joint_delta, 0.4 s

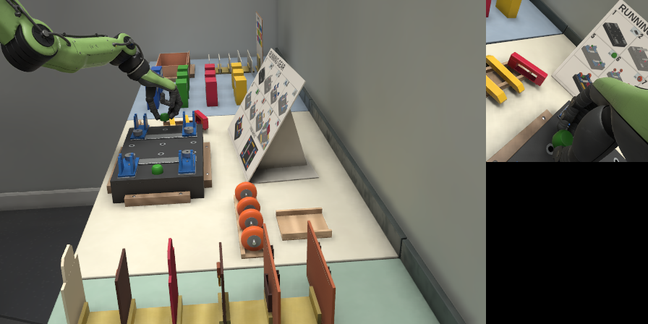R joints 6 30 75 -58 54, 477 -467 103, -1 -1 -100, 62 -79 0, 20, tips 15 28 124, 24 62 125, 7 64 125, -10 43 56. Torso joints 886. Base. Camera -825 -1120 566, 87 28 -39, 30 -95 -3

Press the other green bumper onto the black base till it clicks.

R503496482516502485t501510498i499495499m500495498r500500500
